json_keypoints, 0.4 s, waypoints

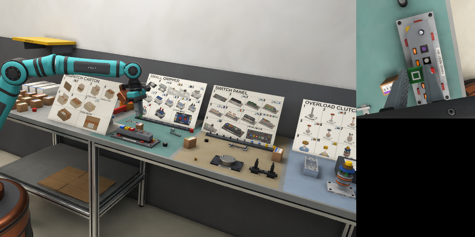R 510 -742 144, 1 -22 -98, -100 -4 0, 23. Base. Camera -656 -1514 601, 86 40 -32, 45 -89 9
{"arm": {"points": [509.1, -715.3, 261.6, 531.5, -740.8, 144.5, 488.7, -742.3, 144.5]}, "base": [0.0, 0.0, 0.000]}

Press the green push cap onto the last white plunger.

{"arm": {"points": [487.1, -714.2, 195.3, 498.4, -743.9, 79.2, 478.4, -744.8, 79.2]}, "base": [-0.1, 0.1, 0.000]}
